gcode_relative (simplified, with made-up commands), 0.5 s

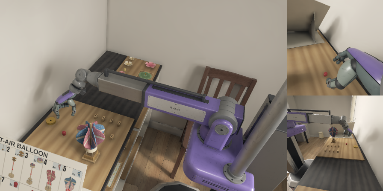R 786 86 153, -18 20 -96, 81 59 -3, 58, tips 15 11 122, 24 84 123, 6 84 123, -9 31 78, -19 32 70. Base. Camera 228 800 1026, 17 -76 -63, -94 -32 13

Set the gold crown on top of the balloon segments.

G91 G1 X97.8 Y-22.5 Z-60.4 A-9.1 B-7.6 C-8.0 S70.2
M100 (thumb) 0.0 -1.8 0.1
M100 (index) 0.0 2.5 0.0
M100 (middle) 0.0 2.4 0.0
